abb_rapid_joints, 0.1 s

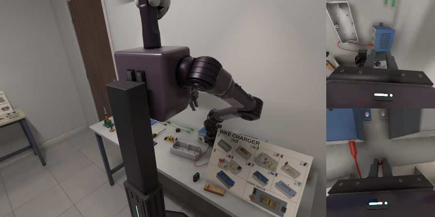R joints 48 23 -96 75 -53 -44 -48, 424 -108 820, 19 -14 -97, 1 -99 14, 12. L joints 88 32 -101 118 -73 -26 85, 437 59 1093, 33 -9 -94, 94 4 33, 28. Torso joints 926. Base. Camera -470 -548 1586, 65 64 -41, 67 -73 -9
T_ROB_R: MoveAbsJ [48.3,22.6,-95.9,75.0,-53.0,-44.0,-48.0], vmax, fine, tool0;
T_ROB_R: g_MoveTo 11.5;
T_ROB_L: MoveAbsJ [88.2,32.1,-100.9,118.0,-72.7,-26.0,84.5], vmax, fine, tool0;
T_ROB_L: g_MoveTo 27.6;
Set_torso [926.1];
Set_base [0.0,0.0,0.0];

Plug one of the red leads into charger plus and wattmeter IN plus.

T_ROB_R: MoveAbsJ [48.1,21.2,-96.6,71.6,-50.8,-42.5,-50.1], vmax, fine, tool0;
T_ROB_R: g_MoveTo 0.0;
T_ROB_L: MoveAbsJ [88.2,32.0,-100.9,118.0,-72.7,-26.0,84.5], vmax, fine, tool0;
Set_base [0.2,0.0,0.0];
